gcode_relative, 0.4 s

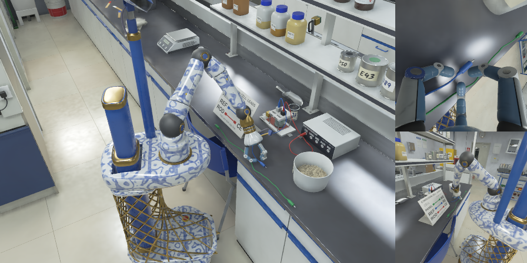R 470 -18 848, 27 -51 -82, -58 -76 29, 29, tips 0 -23 132, 20 11 132, -19 11 133. Base. Camera 118 -1221 2022, 3 78 -62, 100 -8 -5

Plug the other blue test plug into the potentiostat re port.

G91 G1 X3.0 Y-6.7 Z-11.5 A0.0 B0.0 C0.0 S20.4
M100 (thumb) 0.0 5.6 0.0
M100 (index) -3.6 -2.0 0.1
M100 (middle) 3.9 -2.8 -0.2
